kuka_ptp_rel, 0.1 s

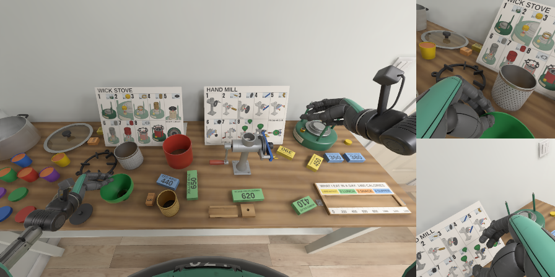R joints -26 66 24 134 37 -48 106, 468 -300 360, 57 59 -57, 71 -70 -1, 36, tips 15 21 124, 24 72 126, 6 72 125, -10 40 66, -21 39 60. L joints -33 41 9 102 35 -13 69, 411 390 81, 55 -54 -64, -71 -71 -1, 0, tips 15 -40 124, 22 -53 126, 4 -53 126, -12 -48 121, -27 -49 110. Torso joints 448. Base. Head 0 46. Camera 81 0 649, 70 0 -72, 0 -100 0

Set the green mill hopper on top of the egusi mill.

R: GRIP(36.0)
L: SET_ring({ring_x -0.5, ring_y -1.9, ring_z 0.2})
